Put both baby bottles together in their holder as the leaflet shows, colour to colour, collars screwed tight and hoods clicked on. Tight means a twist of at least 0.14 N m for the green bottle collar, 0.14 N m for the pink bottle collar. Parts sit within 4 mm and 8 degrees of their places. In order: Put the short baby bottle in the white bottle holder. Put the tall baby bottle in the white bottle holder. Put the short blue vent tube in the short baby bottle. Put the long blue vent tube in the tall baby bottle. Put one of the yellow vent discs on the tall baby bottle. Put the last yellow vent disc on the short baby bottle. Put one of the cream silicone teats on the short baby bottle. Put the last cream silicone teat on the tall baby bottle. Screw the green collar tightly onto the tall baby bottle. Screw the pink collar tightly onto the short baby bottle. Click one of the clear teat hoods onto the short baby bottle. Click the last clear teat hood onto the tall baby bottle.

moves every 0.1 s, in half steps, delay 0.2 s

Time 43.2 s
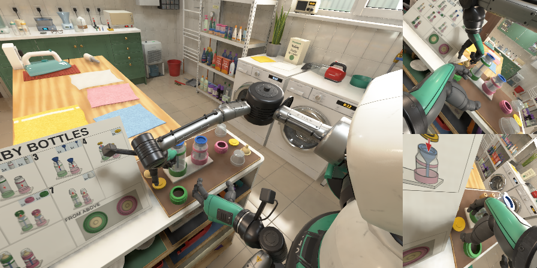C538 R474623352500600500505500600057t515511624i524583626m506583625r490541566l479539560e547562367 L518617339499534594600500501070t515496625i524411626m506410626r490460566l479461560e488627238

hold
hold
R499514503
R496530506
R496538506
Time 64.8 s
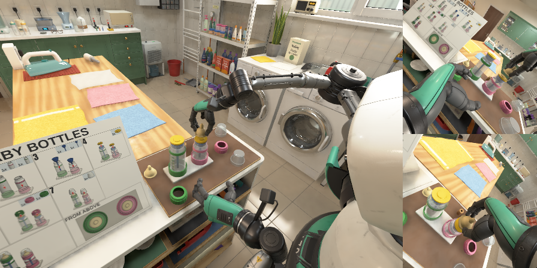C538 R507600384500600500421500561031t515524624i524568625m506570626r490542556l478542551e611552388 L518618339499534594600500501070t515496625i524411626m506410626r490460566l479461560e488627238

R502524499
R502524499
R500516500
hold
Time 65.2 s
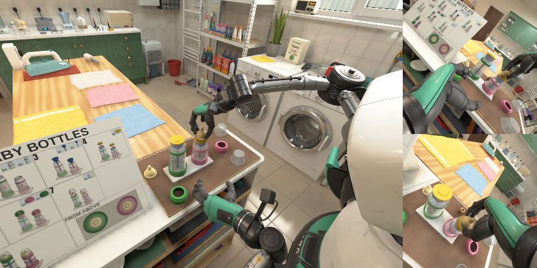C538 R507603383500600500421500561031t515524624i524568625m506570626r490542556l478542551e611553388 L518618339499534594600500501070t515496625i524411626m506410626r490460566l479461560e488627238

hold
hold
Rt501507499i500497500m500495499
Rt500499500i500499500m500499500
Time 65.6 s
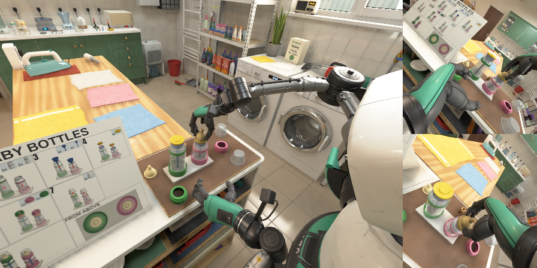C538 R507605383500600500421500561031t515524624i524568625m506570626r490542556l478542551e611554388 L518618339499534594600500501070t515496625i524411626m506410626r490460566l479461560e488627238

Ri500501500m500501500
Rt500499500i500502500m500502500
Rt500498500i500502500m500503500
Rt500497500i500503500m500504500
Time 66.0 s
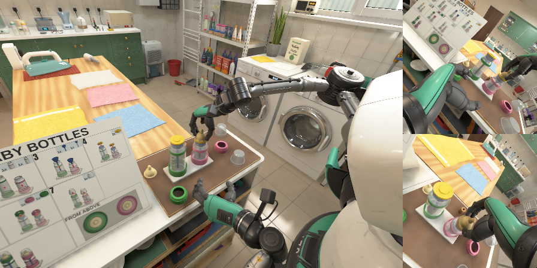C538 R507605383500600500421500561033t515522624i524569625m506571626r490542556l478542551e611554388 L518618339499534594600500501070t515496625i524411626m506410626r490460566l479461560e488627238

Rt500494500i500506500m500506500r500500503l501498502
Rr500499504l500499503
Rt500497500m500502499r501497504l501498505
Ri500502500r500499505l500499504
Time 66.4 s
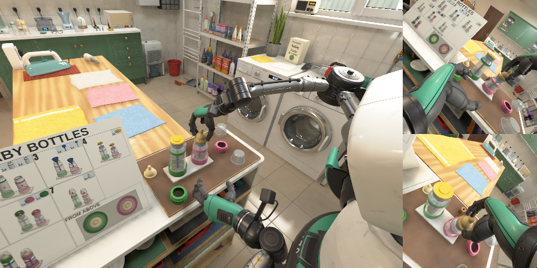C538 R507605383500600500421500561043t515518624i524575626m506577626r490542558l478541552e611554388 L518618339499534594600500501070t515496625i524411626m506410626r490460566l479461560e488627238

R499488498500502500500r500500504
R497466499500504500500r500501503l500500502
R480446490500508500500r500500502
R450438477500514500500r500500502l500500502
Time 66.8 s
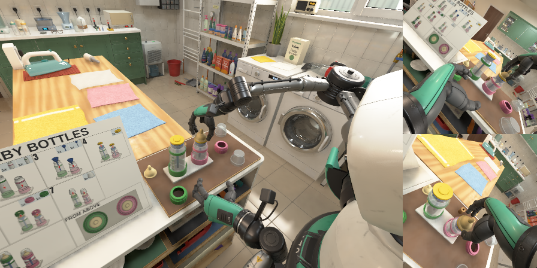C538 R507603383500600500422500562046t514516624i524577626m506577625r490540563l478540557e611554388 L518618339499534594600500501070t515496625i524411626m506410626r490460566l479461560e488627238

R420446464500520500500e403446488
R403464457500520500500l501500501e383448478
R395476453500520500500e378460470
R395482453500520500500l501499501e375474460
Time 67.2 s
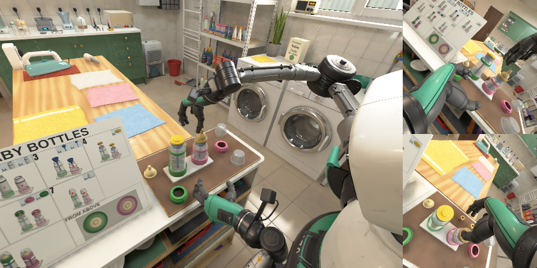C538 R496592378500600499429500570047t514516624i524577626m506577625r490540566l478540559e599547387 L518618339499534594600500501070t515496625i524411626m506410626r490460566l479461560e488627238

R398490454500520500500e380480450
R398502454500520500500
R415532461501518502500
R445572476501518502500
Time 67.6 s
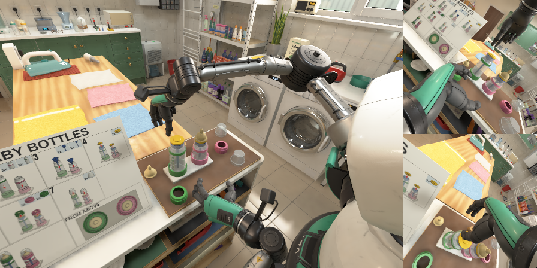C538 R474589369501600499440501580047t514516624i524577626m506577625r490540566l479539560e573540379 L518618339499534594600500501070t515496625i524411626m506410626r490460566l479461560e488627238

R474602492501516502500e458538487
R492612501501512502500e472540497
R500600500501510502500e483534499
R502578499500508500500
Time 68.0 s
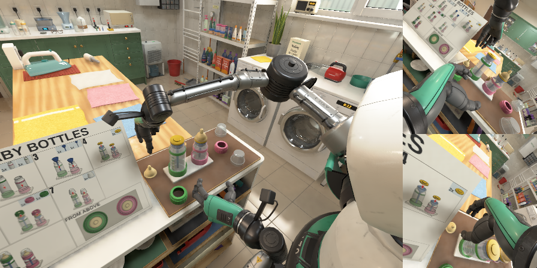C538 R463605364500600500451501587047t515516624i524577626m506577625r490540566l479539560e557545371 L518618339499534594600500501070t515496625i524411626m506410626r490460566l479461560e488627238

R502550499
R500520500
R502504499
hold
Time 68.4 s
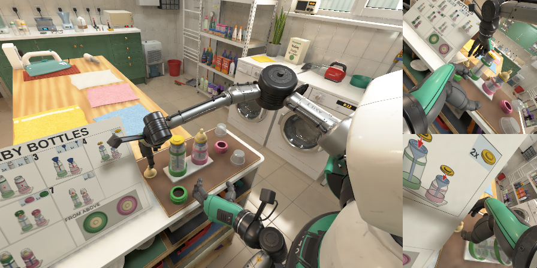C538 R463619364500600499454501589047t515516624i524577626m506577625r490540566l479539560e554551371 L518618339499534594600500501070t515496625i524411626m506410626r490460566l479461560e488627238

hold
hold
R499516503
R497534503
R497548503
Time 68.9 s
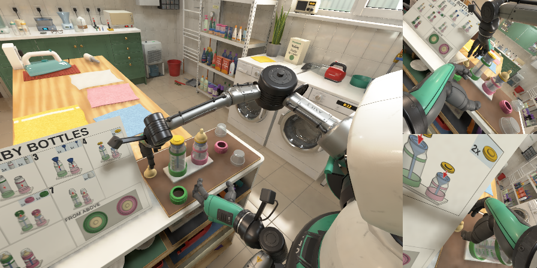C538 R463619364500600500454500589047t515516624i524577626m506577625r490540566l479539560e554551371 L518618339499534594600500501070t515496625i524411626m506410626r490460566l479461560e488627238

R499552503
R501550502
R500542500
R499524498e494506496
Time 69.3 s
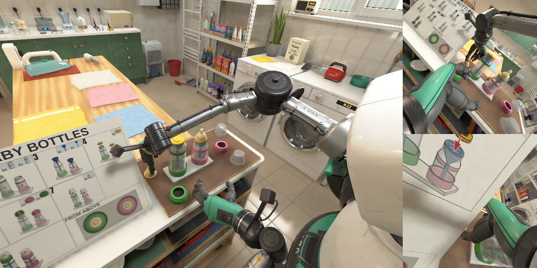C538 R463628365500600499454501589047t515516624i524577626m506577625r490540566l479539560e552556371 L518618339499535594600500501070t515496625i524411626m506410626r490460566l479461560e488627238

hold
hold
R502500499
Rt500503500i500497500m500498500
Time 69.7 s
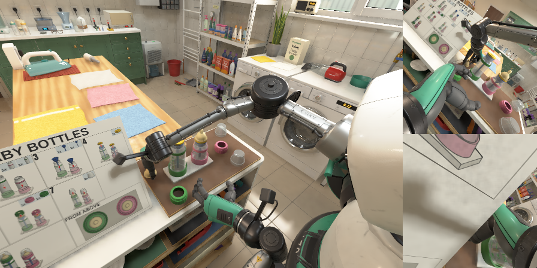C538 R463634365500600500454500589047t515516624i524577626m506577625r490540566l479539560e551558371 L518617339499534594600500501070t515496625i524411626m506410626r490460566l479461560e488627238

R500498500t500505500i500495500m500496500
Rt500505500i500495500m500496500
R500496500t500505500i500494500m500496500
Rt500504500i500494500m500496500
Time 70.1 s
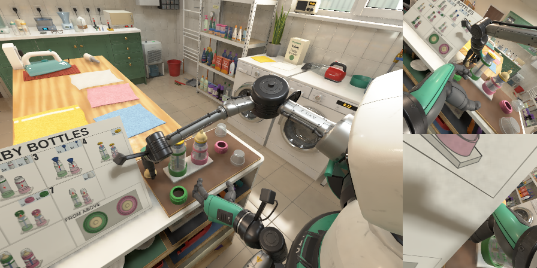C538 R463634365500600499454501589040t515519624i524574626m506575625r490540566l479539560e551558371 L518618339499535594600500501070t515496625i524411626m506410626r490460566l479461560e488627238

Rt500504500i500494500m500496500
Rt500505500i500497500m500496500
Rt500499500i499500500m500496501
Rm500496500
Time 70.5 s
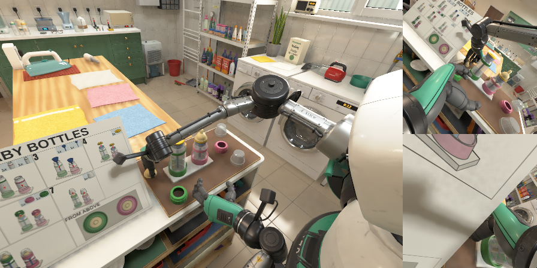C538 R463634365500600500454500589031t515523625i524568626m506570625r490540566l479539560e551558371 L518618339499534594600500501070t515496625i524411626m506410626r490460566l479461560e488627238

Rt501503499i499497499m500500499
Rt501510498i500494499m500499499r500500499l500500499
Rt501514497i500493498m500497498r500500497l500500497
Rm500496499l501500497
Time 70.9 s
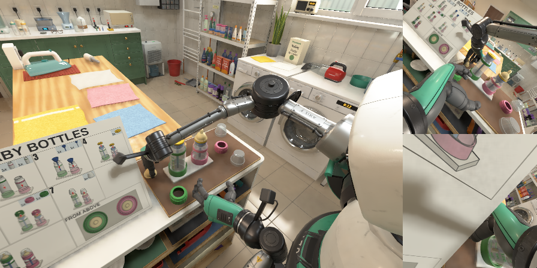C538 R463634365500600500454500589031t515522624i524568626m506568625r490540566l479539560e551558371 L518618339499534594600500501070t515496625i524411626m506410626r490460566l479461560e488627238

R500496500r500500497
R500480500r500500497l501501497
R500456500t502511498
R500426500r500500497l500500498
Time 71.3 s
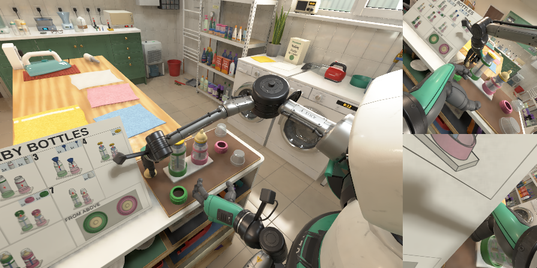C538 R463633365500600499454501589028t514525624i524568625m506567625r490540562l479539557e551558371 L518618339499534594600500501070t515496625i524411626m506410626r490460566l479461560e488627238

R502406499500502500500i498493499r500500497l500500498e512454498
R502392499
R501392497502500499500
R502390499t502512498i499492498m500495499r500501498l500501498
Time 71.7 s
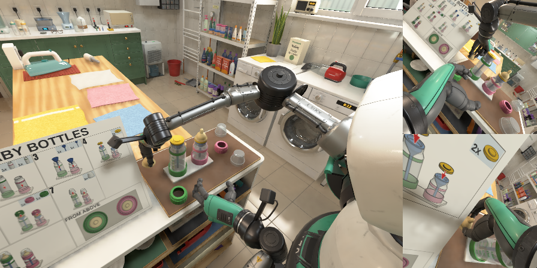C538 R463617365500600500455500589028t515525624i524568626m506567625r490540559l479540553e553552371 L518618339499534594600500501070t515496625i524411626m506410626r490460566l479461560e488627238

R511394501500500500500t502513497m500495498e520456495
R537408504e539458510
R566428507i499492498r499501499l500501499e561462524
R589460512i499491498e575476536
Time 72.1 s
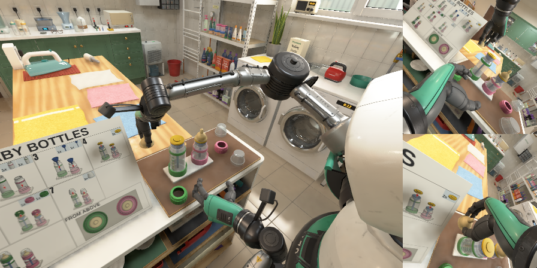C538 R464595365500600500455500589028t515525624i524568626m506567625r491541557l479541551e557543370 L518617339499534594600500501070t515496625i524411626m506410626r490460566l479461560e488628238

R596486514t501515496m500495498r499502499e583488539
R580506511
R553518505
R524514502i498490497m500494498
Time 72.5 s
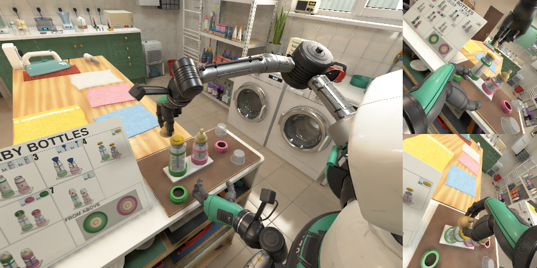C538 R482587367499600500455499589027t515525624i524568626m506567625r490542556l478541551e572537377 L518618339499534594600500501070t515496625i524411626m506410626r490460566l479461560e488627238

hold
R502502499
hold
hold
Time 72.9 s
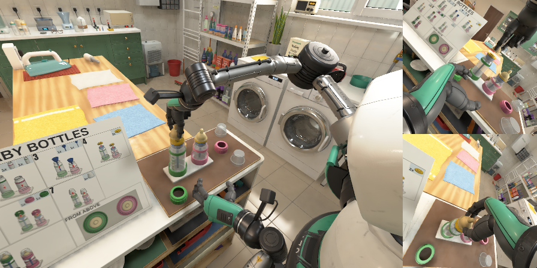C538 R487589368500600500455500589027t514525624i524567626m506567625r490543556l478541551e578538380 L518618339499534594600500501070t515496625i524411626m506410626r490460566l479461560e488627238

hold
hold
R501510502
R503520503
R503524503t503515497
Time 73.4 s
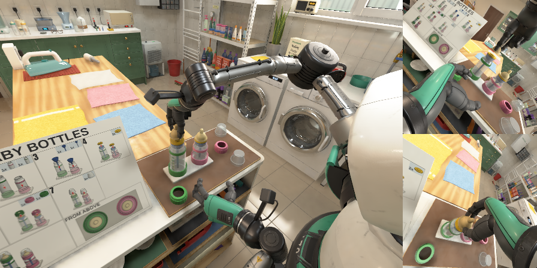C538 R487590368500600500455500589027t514525624i524567626m506567625r490543556l478541551e578538380 L518618339499534594600500501070t515496625i524411626m506410626r490460566l479461560e488627238

R501520502
hold
R500504500
hold
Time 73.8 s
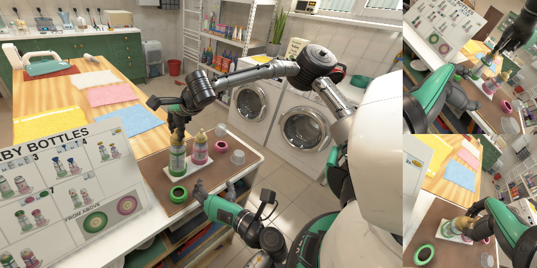C538 R488594368500600500455500589027t515525624i524567626m506567625r490543556l478541551e578540381 L518618339499535594600500501070t515496625i524411626m506410626r490460566l479461560e488627238

hold
Rt502512497i499493498m500496499
Rt501504500i500498500m500499500
Rt500499500i500501500m500501500
Rt500499500i500501500m500501500
Rt500498500i500502500m500502500
Rt500498500i500502500m500503500
Rt500495500i500506500m500506500r500499501l500499501
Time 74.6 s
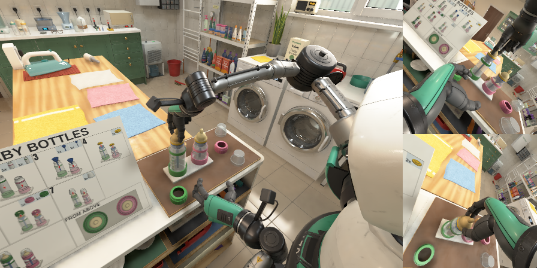C538 R488594368500600500455500589031t515523625i524569626m506568625r490543556l478541551e578540381 L518618339499534594600500501070t515496625i524411626m506410626r490460566l479461560e488627238

Rt500490499i500510499m500511500r500499502
Rt500487499i500514499m500515500r500498506l500499504
Rt500488500i500513500m500513500r500499504
Rm500508500l501499506
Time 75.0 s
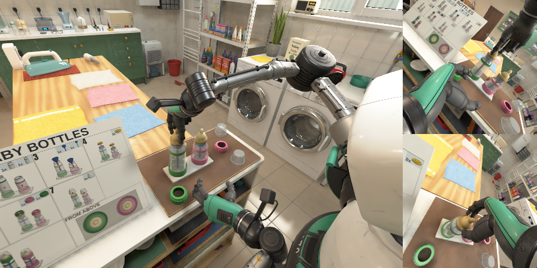C538 R488595369500600500455500589043t515517625i524575626m506575625r490542557l478541551e578540381 L518618339499534594600500501070t515496625i524411626m506410626r490460566l479461560e488627238

Rr500500502
Rl501499504
Rr500500502
R502496499r500500502
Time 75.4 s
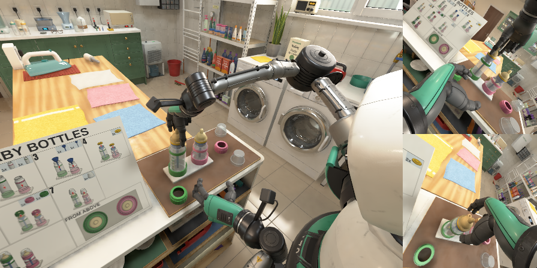C538 R488595369500600500455500589068t515506625i524588626m506588625r490541561l478539557e578540381 L518618339499534594600500501070t515496625i524411626m506410626r490460566l479461560e488627238

R502478499500494500500r500500502
R501460497500482500500r500500502
R501446489500456500500r500500502e536490507
R503444478502430499500e551500514
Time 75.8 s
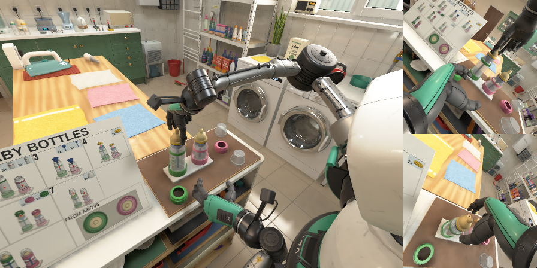C538 R488592368500600500452500588068t515505625i524588626m506588625r490540564l479539560e578540381 L518618339499534594600500501070t515496625i524411626m506410626r490460566l479461560e488627238

R507462458503416501500e550512517
R509490440501412502500e542522517
R508516425500412500500e529530518
R510536416500412500500e514538516
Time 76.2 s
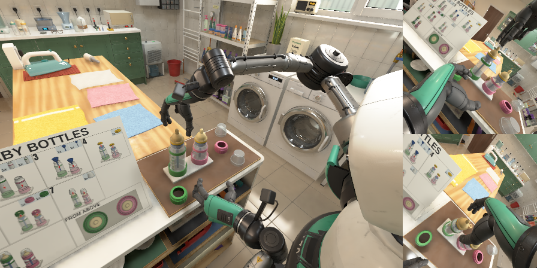C538 R489583362500600501416500554068t515505625i524588626m506588625r490540566l479539560e587540383 L518618339499535594600500501070t515496625i524411626m506410626r490460566l479461560e488627238

R509562421500412500500e503546516
R507578434500416500500e497552516
R505594458498424501500e492556513
R502602480498434501500
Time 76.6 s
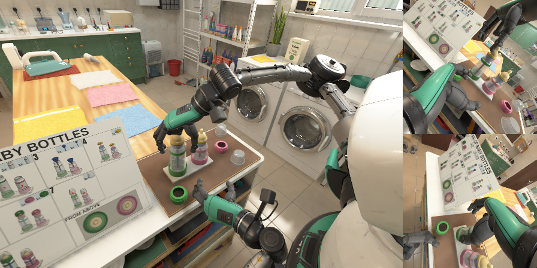C538 R490592346500600501400500493068t515505625i524588626m506588625r490540566l479539560e590547386 L518618339499534594600500501070t515496625i524411626m506410626r490460566l479461560e488627238

R501608496500442500500
R500604500500448500500
R500584500500460500500
R500560500500472500500
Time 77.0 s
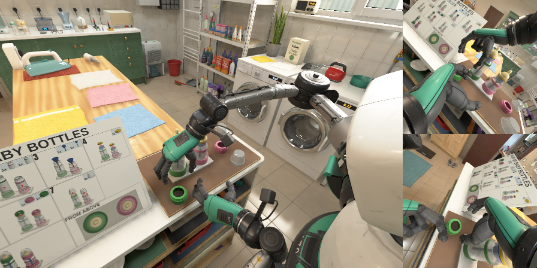C538 R491613342500600501415500448068t515505625i524588626m506588625r490540566l479539560e588559389 L518618339499535594600500501070t515496625i524411626m506410626r490460566l479461560e488628238

R499530498500484500500e491512499
R502510499
hold
hold
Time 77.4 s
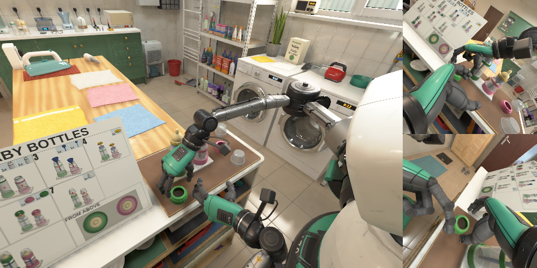C538 R491624342500600501425500433068t515505625i524588626m506588625r490540566l479539560e585567389 L518617339499534594600500501070t515496625i524411626m506410626r490460566l479461560e488627238

hold
R499520498
R499540498
R499550498
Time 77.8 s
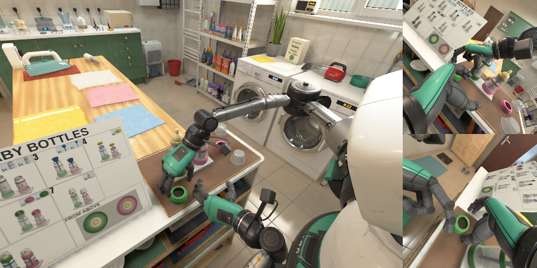C538 R491624342500600501425500433068t515505625i524588626m506588625r490540566l479539560e585566389 L518618339499534594600500501070t515496625i524411626m506410626r490460566l479461560e488627238

R500546500
R502528499
R502510499
hold
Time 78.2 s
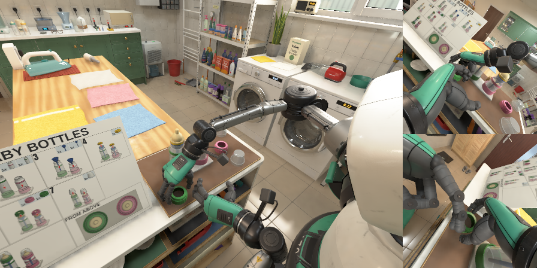C538 R491634341500600500425500434068t515505625i524588626m506588625r490540566l479539560e584570389 L518618339499535594600500501070t515496625i524411626m506410626r490460566l479461560e488627238

hold
Rt500502500i500498500m500497500
Rt500504500i500496500m500495500
Ri500496500m500495500
Rt500504500i500496500m500495500
Rt500504500i500495500m500495500
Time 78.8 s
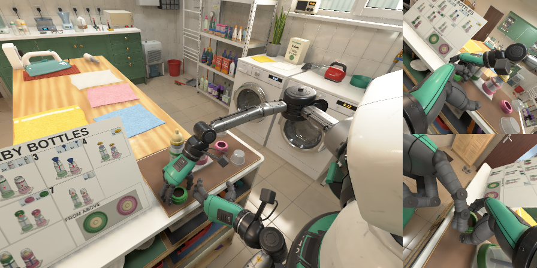C538 R491634341500600500425500434064t515507625i524586626m506585625r490540566l479539560e585571389 L518618339499534594600500501070t515496625i524411626m506410626r490460566l479461560e488627238

Rt500504500i500495500m500495500
Rt500504500i500495500m500495500
Rt500499500i500495500m500501500
Rt501505500i500498500m500498500
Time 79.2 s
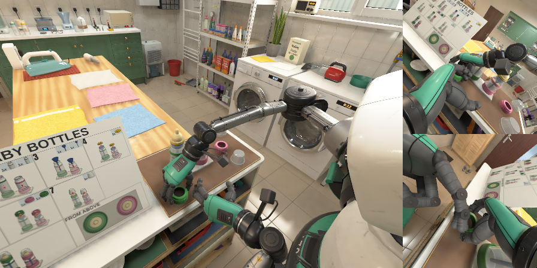C538 R491634341500600501425500434055t515511625i524581626m506580625r490540566l479539560e585571389 L518618339499534594600500501070t515496625i524411626m506410626r490460566l479461560e488627238

Rt501515498i499495499m500494498r500500497l500501498
Rt502524496i499491498m500489497l501500497
Rt501524496i499489498r500500497l501500497
R499496498t501524496i499486498m500487497r500500497l501501497
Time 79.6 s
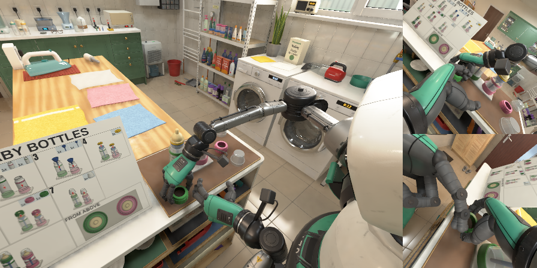C538 R491634341500600501425500434052t515512624i524579625m506579625r490541564l479539558e585571389 L518618339499534594600500501070t515496625i524411626m506410626r490460566l479461560e488627238

R499480498500496500500l501500498
R500458500500490500500r500500497l500500498e500482500
R500430500500476500500i498488498l500500498e493476498
R500408500500462500500r500501497l500500498e486476496
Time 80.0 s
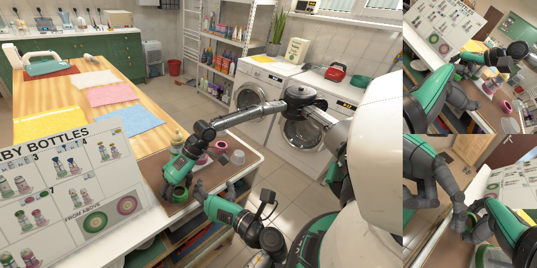C538 R491632341500600500427500432051t515513624i525578625m506578625r490540561l479540555e584570389 L518618339499534594600500501070t515496625i524411626m506410626r490460566l479461560e488627238

R501396497499454498500e472476493
R499394498499452498500t502524496r500501498l500501498e467474490
R500394500500452500500e459472486
R499394504500452500500e454470482 L498498501
